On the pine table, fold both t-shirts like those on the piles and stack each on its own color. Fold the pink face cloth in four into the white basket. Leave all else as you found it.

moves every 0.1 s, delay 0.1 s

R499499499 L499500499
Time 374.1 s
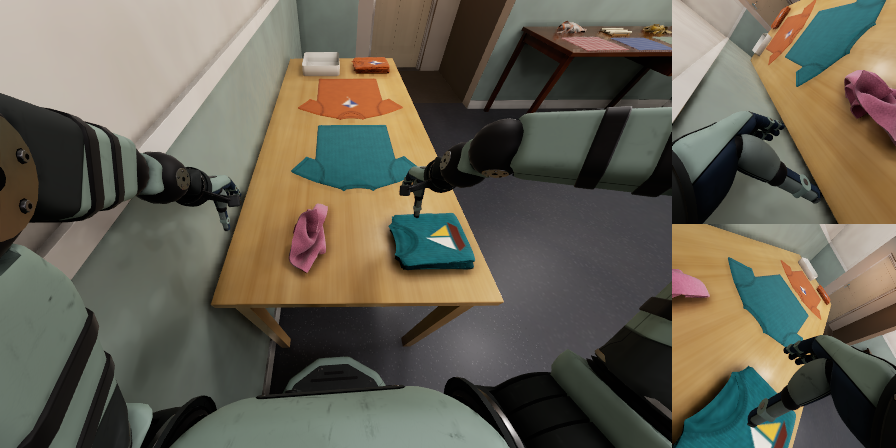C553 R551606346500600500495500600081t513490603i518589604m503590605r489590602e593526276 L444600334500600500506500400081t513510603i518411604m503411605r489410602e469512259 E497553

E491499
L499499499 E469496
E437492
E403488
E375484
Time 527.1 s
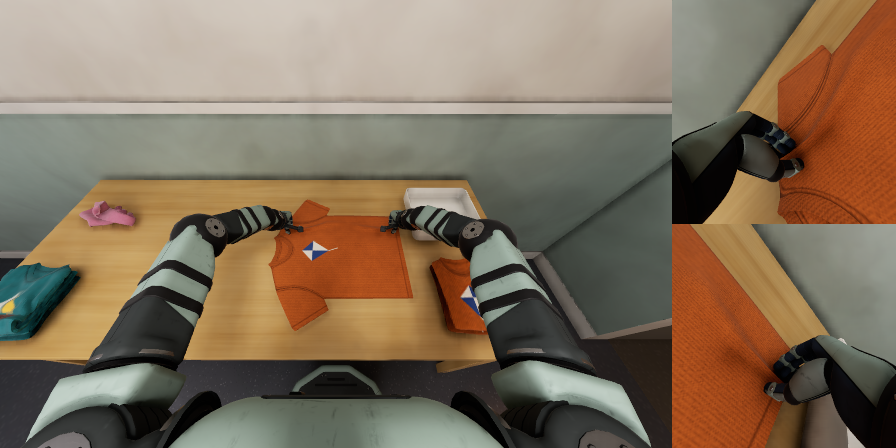C553 R561686385500600501500499600016t512523605i518552606m503551605r490553602e574592307 L456685385501600501500501400014t513477605i518451606m503450605r490449602e441591309 E500552

Rt501508499i500493499m500494499r500496500 Lt500494500i500506500m500505500r500505500
Rt501508499i500493500m500494500r500496500 Lt500493499i500507499m500505500r500505500
Rt500508499i500494499m500495500r500495500 Lt500493499i500507498m500505500r500505500
Rt500504499i500494499m500495500r500495500 Lt500492499i500506498m500505500r500506500
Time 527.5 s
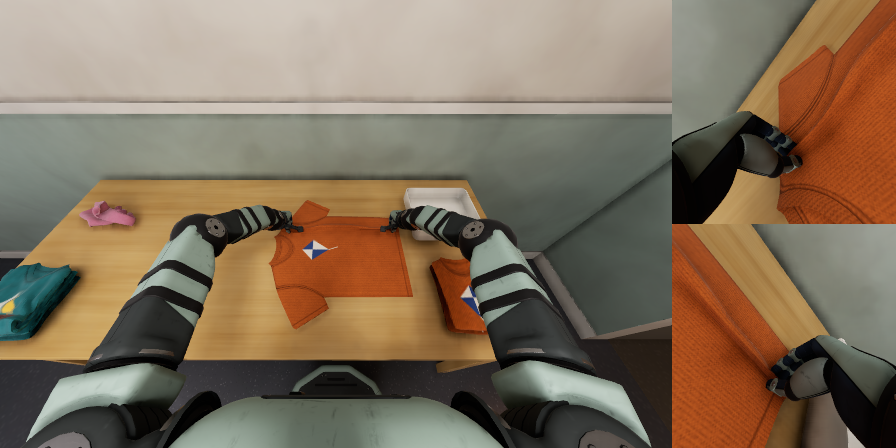C553 R561686385500600501500499600004t512529605i518545606m503545606r490548602e574592307 L456685385501600500500500400004t512473605i518457606m503455605r490455602e441591309 E500552

Rt500501499i500494498m500494499r500495500 L499504498t500498500m500505500r500506500
Rt500504499i500497499m500498499r500495500 Lt500495499i499501500m500501500
Rt501513496i499495498m500498498r500494500 Lt501486496i499506498m500503498
Rt502521493i499491496m501497497 Lt502478492i498511495m500505497
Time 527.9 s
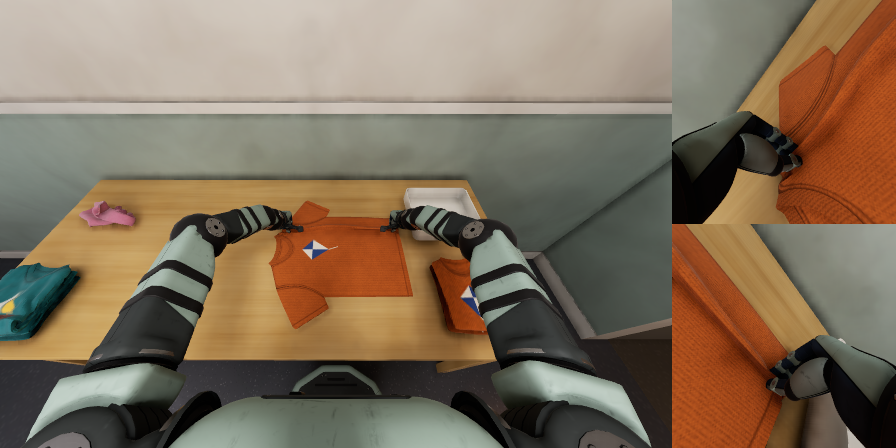C553 R561686385500600501500499600001t512528605i518542605m503541605r490542602e574592306 L456684385501600500500500400002t512473606i518458605m503458606r489461603e441591308 E500552

Rt503526490i498488495m501495497 Lt503474489i498514494m501507496
hold
hold
Ri502487494m500494497
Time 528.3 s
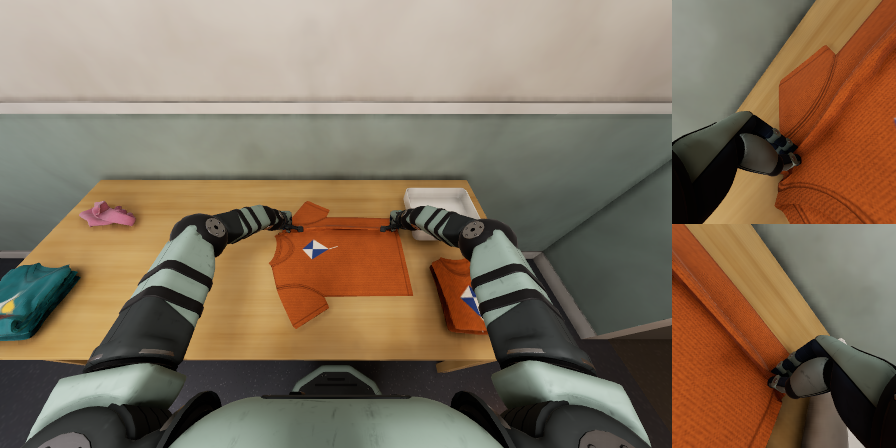C553 R561686385500600501500499600000t511531605i514543605m504542605r490538602e574592307 L456685385501600500500500400000t513471605i518459605m504458605r489461603e441591308 E500552

hold
hold
hold
hold
R501504498 L499505498
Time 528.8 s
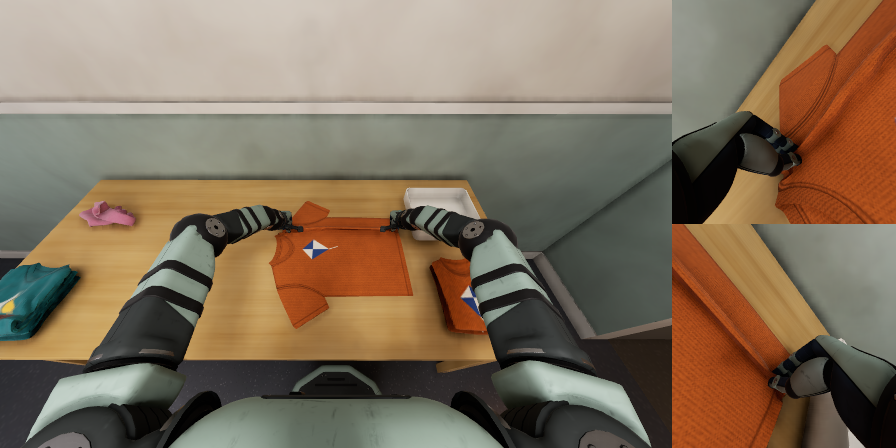C553 R561686385500600501500499600000t511531605i514543605m503542605r490538602e574592307 L456685386501600500500500400000t513471605i518459605m504458605r489461603e441591309 E500552

hold
hold
R501504498499500500500
L499504497
R501505498
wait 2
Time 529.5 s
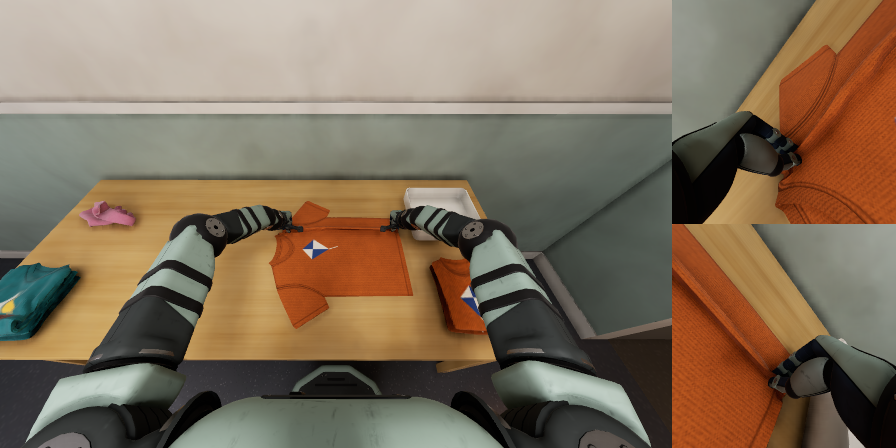C553 R561686385500600500500500600000t511531605i514543605m503542605r490538602e574593307 L456685385501600500500500400000t513471605i518459605m504458605r489461603e441591308 E500552

hold
R501501498 L499501498
R501496498 L499496498
R500487499 L498488499
R500478500 L498479500
R499473500501500500500 L497474501501500500500
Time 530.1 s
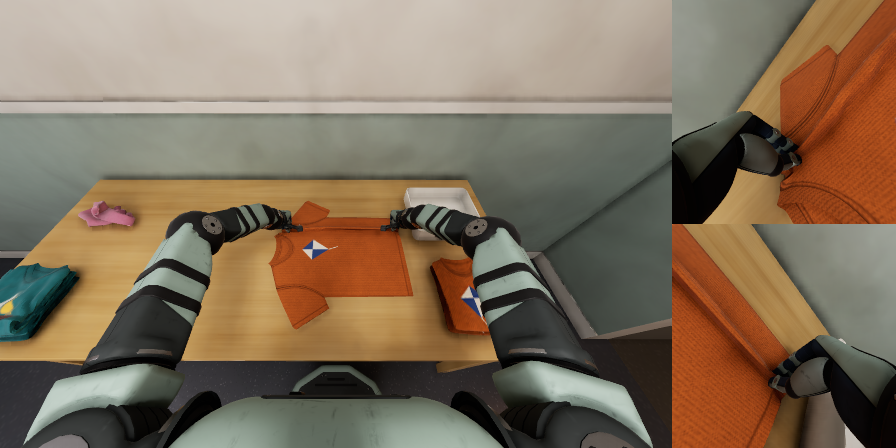C553 R561683384500600500500500600000t511531605i514543605m503542605r490538602e575587305 L455682384500600500500500400000t513471605i518459605m504458605r489461603e439586307 E500552

R497472500502500500500 L497472501502500500500
R497472502503500500500 L496472502503500501500
R496473503503500500500 L496473503503500500500
R496473504503500500500 L495473504503500500500
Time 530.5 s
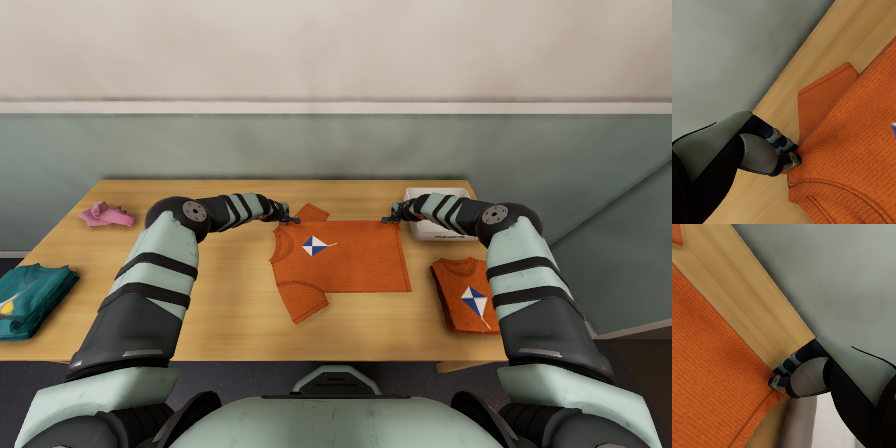C553 R560672386500600503500497600000t511531605i514543605m503542605r490538602e578579306 L454671386500600503500503400000t513471605i518459605m504458605r489461603e436577308 E500552

R495473504504500500500 L495473504504500500500
R495472504504500500500 L495472505504500500500
R496472504504500500500 L495472505504500500500
R496473504504500500500 L496473504504500500500
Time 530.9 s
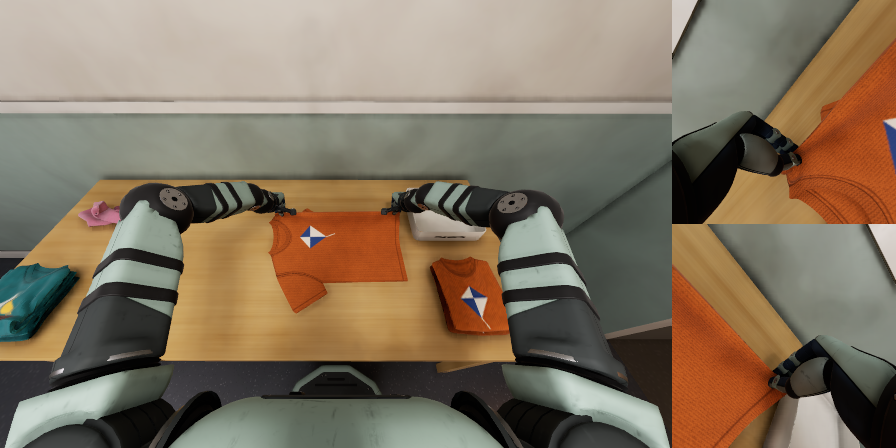C553 R558661388500600508500492600000t511531605i514543605m503542605r490538602e579571305 L452659388500600508500508400000t513471605i518459605m504458605r489461603e433569306 E500552

R497474504504500500500 L497474504504500500500
R497473504505500500500 L497473505505500500500
R497473505506500500500e503492498 L496473505505500500500
R497473505505500500500 L496473505506500500500
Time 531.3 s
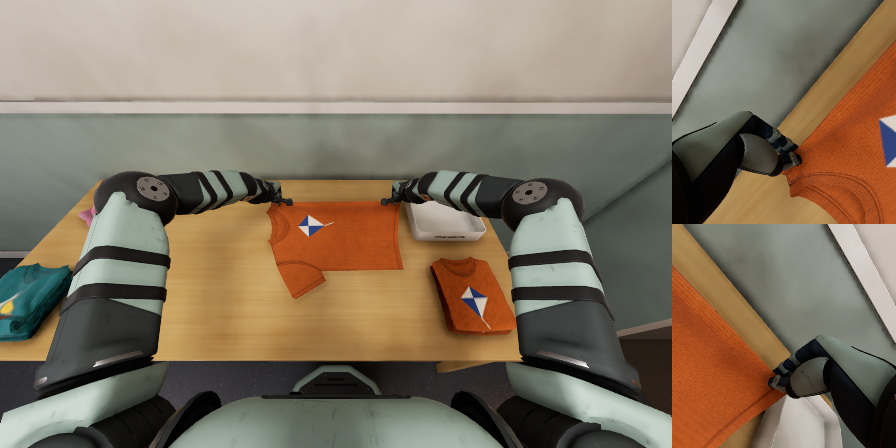C553 R556648391500599516500484599000t511532605i514543605m503542605r490538602e580565304 L451647391500599515500515401000t513471605i518459605m504458605r489461603e431562304 E500552

R497474505505500500500 L497474505506500500500
R497473506505500500500 L497474505505500500500
R497473506506500500500 L497473505505500500500e496493497
R497473506506500500500 L497473505505500500500
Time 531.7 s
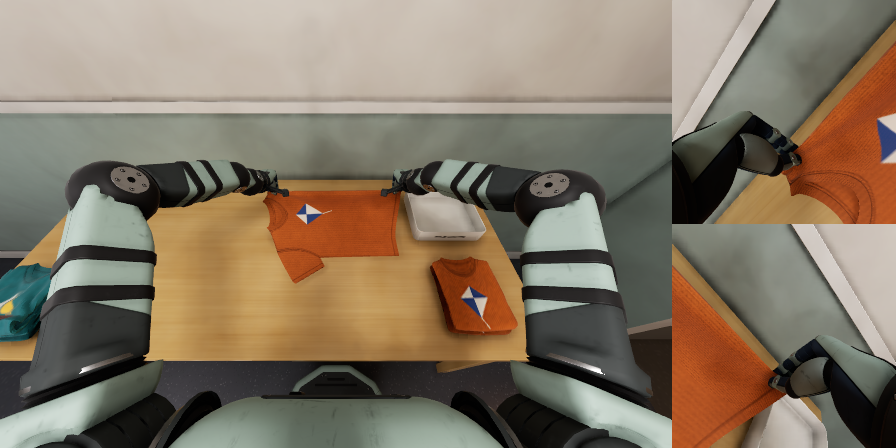C553 R555639394500598522500478598000t511532605i514543605m503542605r490538602e581560302 L450638394500598522500522402000t513471605i518459605m504458605r489461603e428557302 E500552

R497473506505500500500 L497473505506500500500
R497473505505500500500 L497473506506499500500
R498473506506500500500 L497474505505499500500
R498473506506500500500 L498473506505500500500
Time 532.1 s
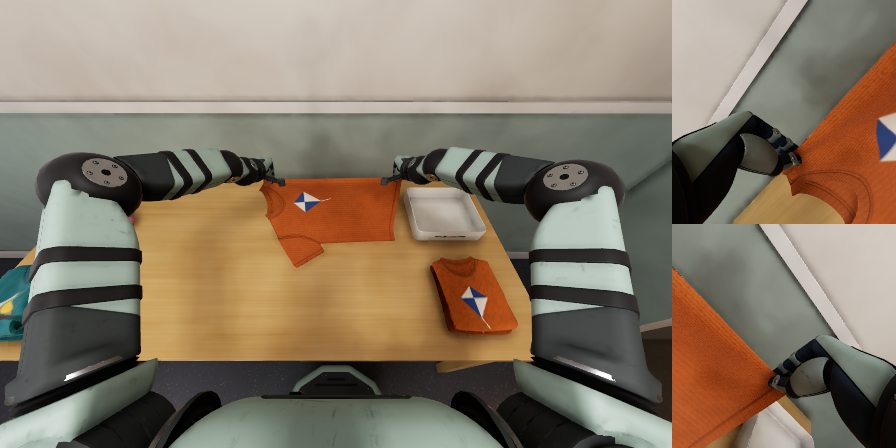C553 R554628397500596530500470596000t511532605i514543605m503542605r490538602e581556301 L449627397500595530501530405000t513471605i518459605m504458605r489461603e427553300 E500552

R498473506505500500500 L498473505505500500500
R498473505505500500500 L498473505506500500500
R498473505506500500500 L498473505506500500500
R498474505506500500500 L498474506506500500500
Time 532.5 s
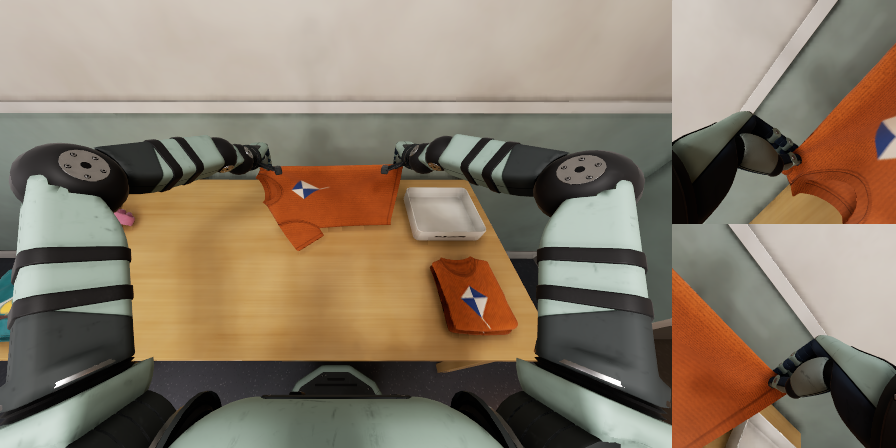C553 R553617401500593537500463593000t511532605i514543605m503542605r490538602e581552300 L448616400500593537501537407000t513471605i518459605m504458605r489461603e426549298 E500552

R498474505506500500500 L498473506506500500500
R498474505506500500500 L498473505506500500500
R498473505506500500500 L497474505506500500500
R498473505505500500500 L497473506506500500500
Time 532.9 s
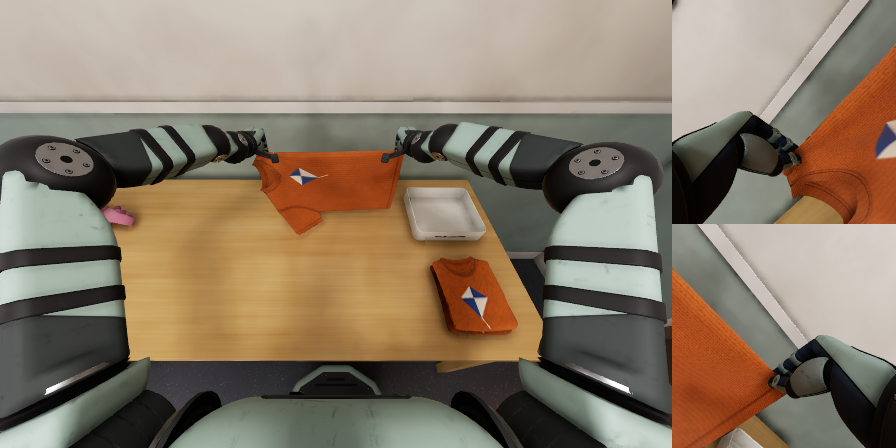C553 R552605404500589546500454589000t511532605i514544605m503542605r490538602e580548298 L447604404500589545501545411000t513471605i518459605m504458605r489461603e426545297 E500552

R498473505505499500500e499499501 L498474506505500500500
R498474506506499500500e499500501 L499473506505500500500
R500475506506500500500 L499474505506500500500
R499475505506500500500 L499475505506500500500
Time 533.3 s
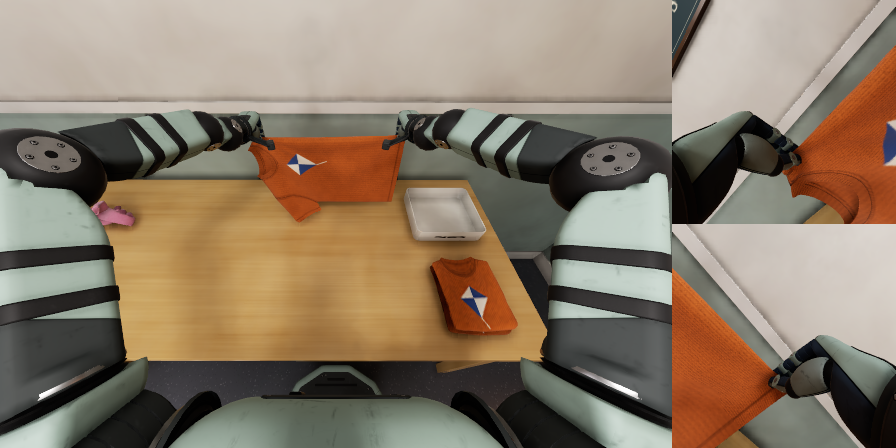C553 R551594407500585552499448585000t511532605i514544605m503542605r490538602e580546298 L446593407500585552501552415000t513471605i518459605m504458606r489461603e426543295 E500552

R499476504505500500500 L498477504505500500500e501501501
R499481502504500500500 L499482503504500500500e501502502
R499488501 L499488501e502502502
R500494500501500500500 L500493500
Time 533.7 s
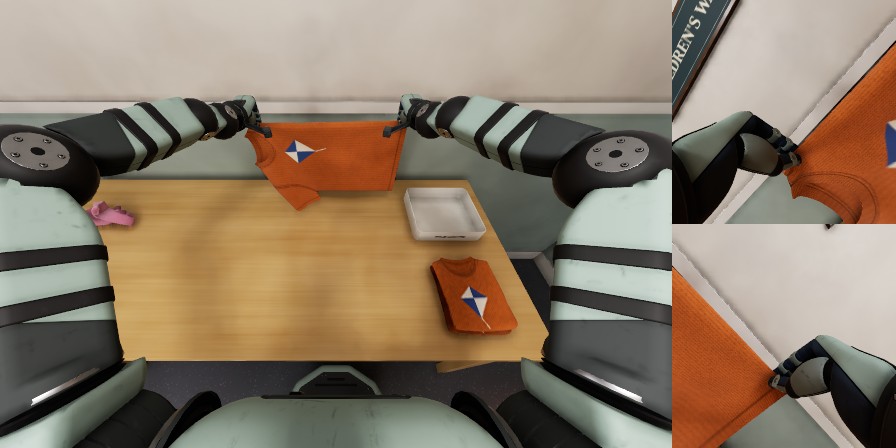C553 R551587409500582557499443582000t511532605i514544605m503542605r490538602e579545297 L446586409500582557501557418000t513471605i518459605m504458606r489461603e426542295 E500552

L501497499501500500500
hold
L500500498
R500499498
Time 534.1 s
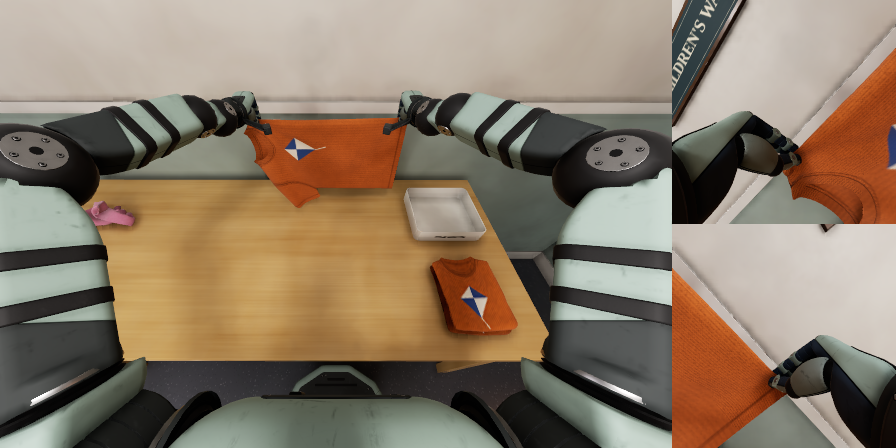C553 R551586410500582557499443582000t511532605i514544605m503542605r490538602e579545297 L446585409500582557501557418000t513471605i518459605m504458606r489461603e426542295 E500552

hold
hold
L500500498
hold
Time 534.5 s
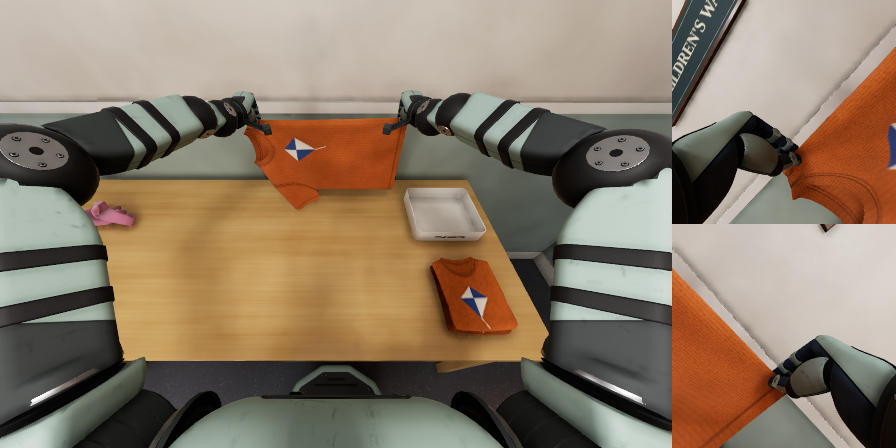C553 R551586410500582557499443582000t511532605i514544605m503542605r490538602e579545297 L446585409500582557501557418000t513471605i518459605m504458606r489461603e426542295 E500552

hold
hold
hold
hold
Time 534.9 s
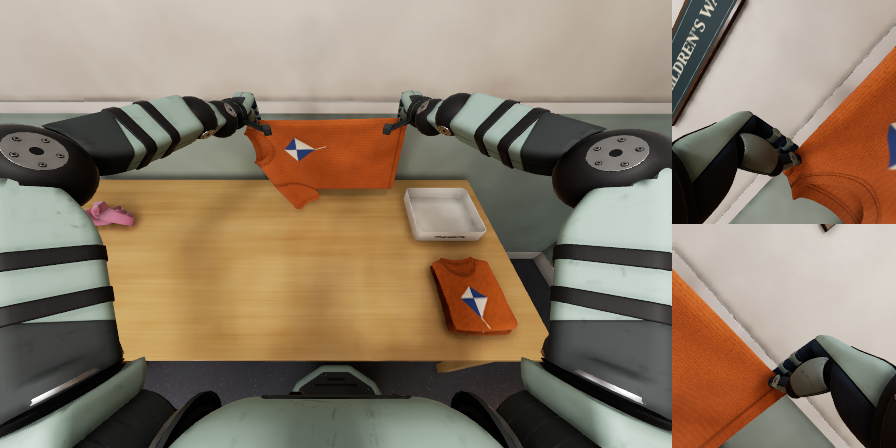C553 R551586410500582557499443582000t511532605i514544605m503542605r490538602e579545297 L446585409500582557501557418000t513471605i518459605m504458606r489461603e426542295 E500552

hold
R500503498 L500502498
R500508498501501500500 L500507498
R500514499 L500514498
R500518498 L500517498500500501500
R499520493501500501500 L500519493
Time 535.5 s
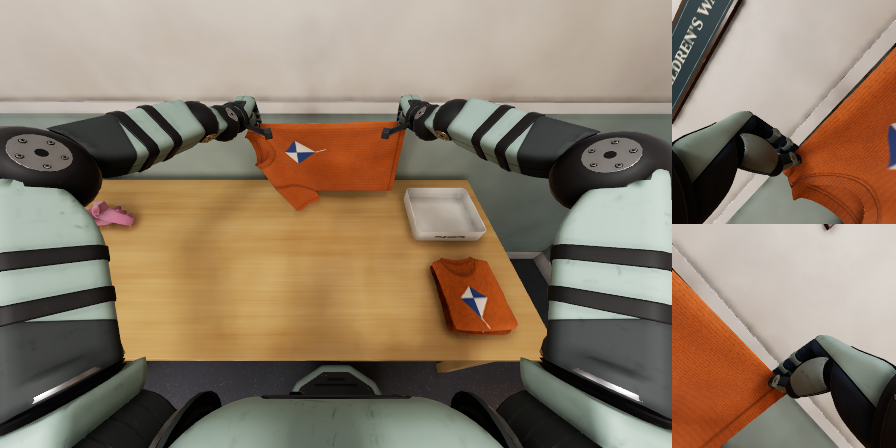C553 R551591410500582557500443582000t511532605i514544605m503542605r490538602e579547298 L446590409500582557501557418000t513471605i518459605m504458606r489461603e426544296 E500552

R500520486 L500519486
R501518480 L500517480
R500516476500500500500 L500516477
R500517477 L500517477
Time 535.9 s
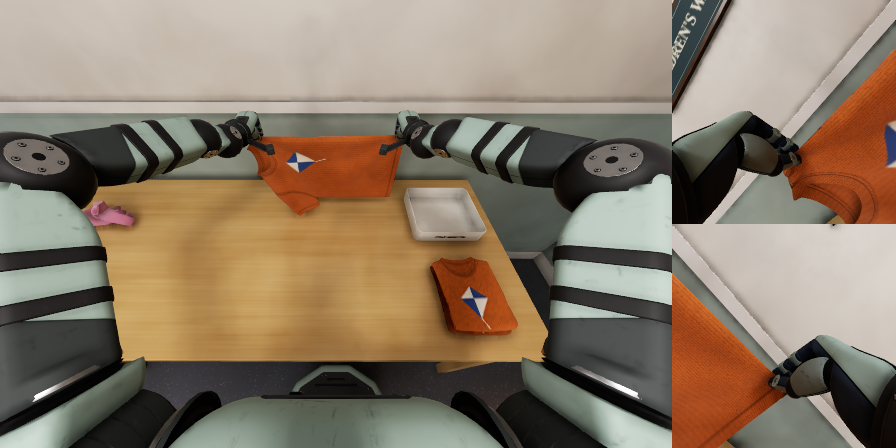C553 R551600403500581558500442581000t511532605i514544605m503542605r490538602e583547296 L446599402499582557500557418000t513471605i518459605m504458606r489461603e422544294 E500552

R501518479499500500500 L500517479
R501518481 L500517480499500500500
R500517481499500500500 L500517480
R500517479499500500500 L500517479499500500500e490505497
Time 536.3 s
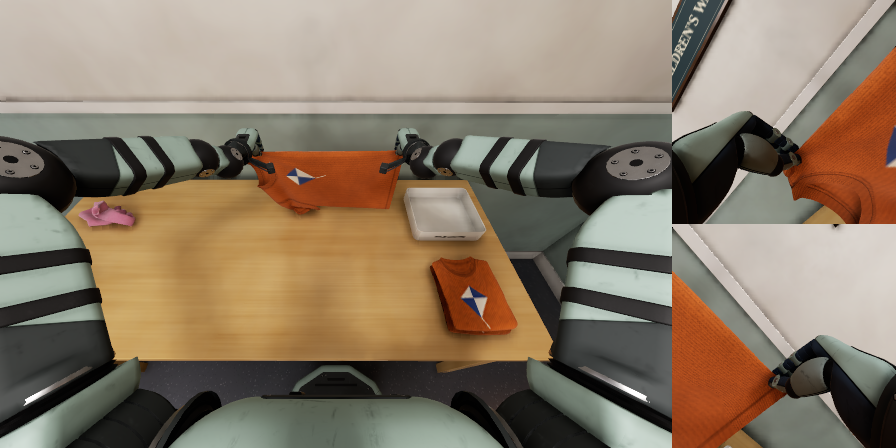C553 R551607396500582557500443582000t511532605i514544605m503542605r490538602e587547295 L446605395499582557500557418000t513471605i518459605m504458606r489461603e418544292 E500552

R500516479499500500500 L500516479499500500500
R501516479499500500500 L500516478
R500516479e508507499 L500516479499500500500
R501517479499500500500 L500517479
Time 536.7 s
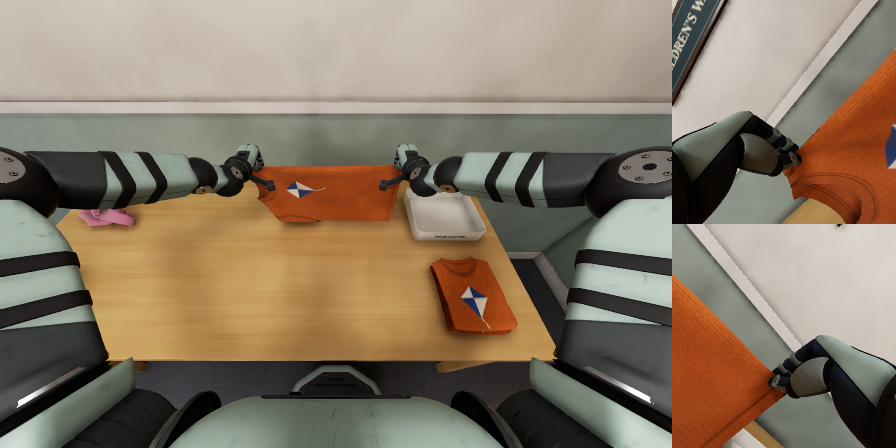C553 R551615387500583556500444583000t511532605i514544605m503542605r490538602e591548294 L446613386499583555500555417000t513471605i518459605m504458606r489461603e414545290 E500552

R501518479 L500517480
R501517479499500500500 L500517479499501500500
R500517479 L500517479
R500517479499500500500 L500516479499500500500
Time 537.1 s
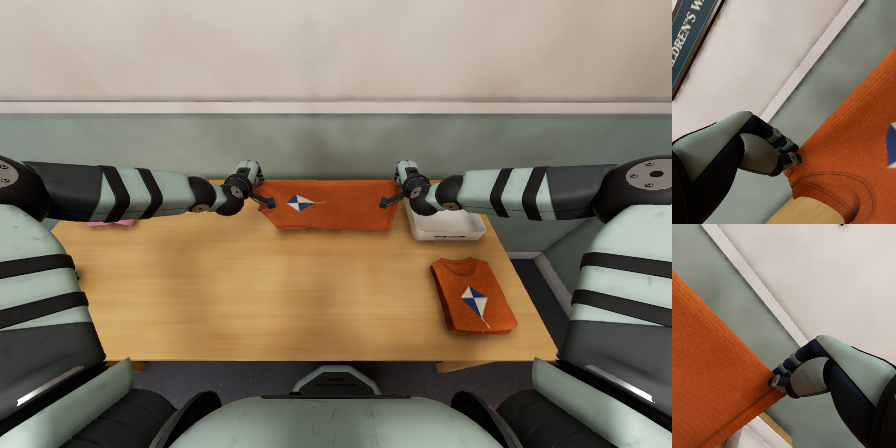C553 R551622378500584555500445584000t511532605i514544605m503542605r490538602e593550293 L446621378500584554500554416000t513471605i518459605m504458606r489461603e411546289 E500552

R500517480 L500517479
R500517480499500500500 L500517480499500500500
R501518480498500500500 L500517480498500500500
R501518480 L500517480
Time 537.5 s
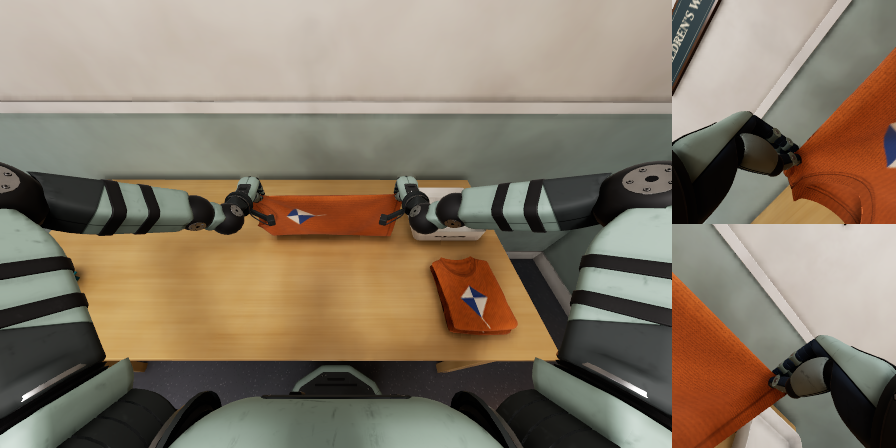C553 R551630370500585553500447585000t511532605i514544605m503542605r490538602e595552293 L446628370500585553500553415000t513471605i518459605m504458606r489461603e410548289 E500552

R500517480499500500500 L500517479499500500500
R500517479499500500500 L500517479499500500500
R500517479499500500500 L500517480499500500500e497510503
R500517480499500500500 L500517480499500500500
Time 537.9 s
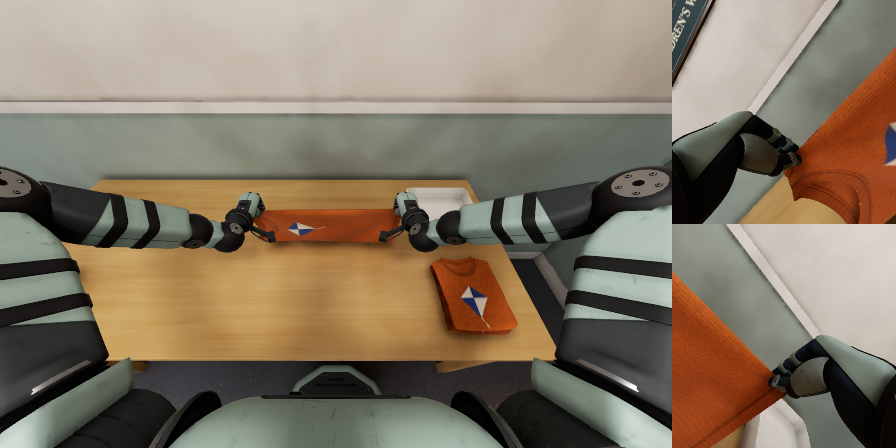C553 R551636363500585552500448585000t511532605i514544605m503542605r490538602e595554294 L446635363499586552500552414000t513471605i518459605m504458606r489461603e409551290 E500552

R500517480499500500500 L499517480499500500500
R500517480499500500500 L500517480499500500500
R501518480499500500500 L500518479499500500500
R501517480498500500500 L500517479498500500500
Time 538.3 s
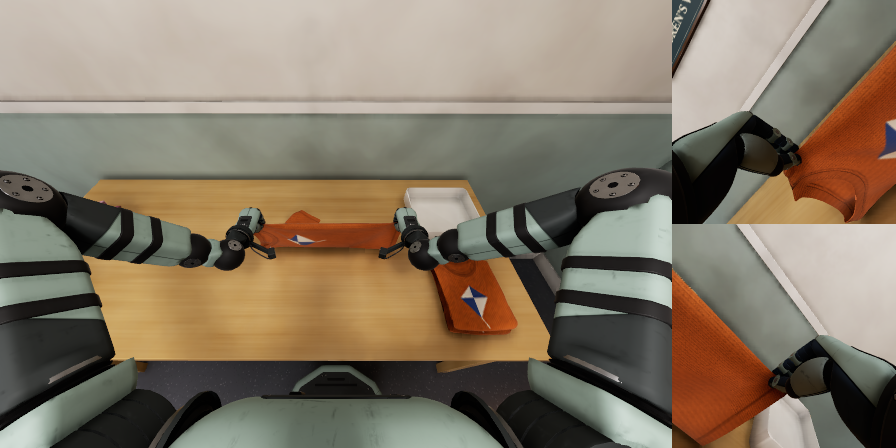C553 R551644354500586551500449586000t511532605i514544605m503542605r490538602e591556297 L446643354499587550500550413000t513471605i518459605m504458606r489461603e410555293 E500552

R500518480498500500500 L500518479498500500500
R500518480498500500500 L500518480498500500500e509514511
R501518480498500500500 L500518480498500500500e508516511
R501518479497500500500 L500518479498500500500e510518512
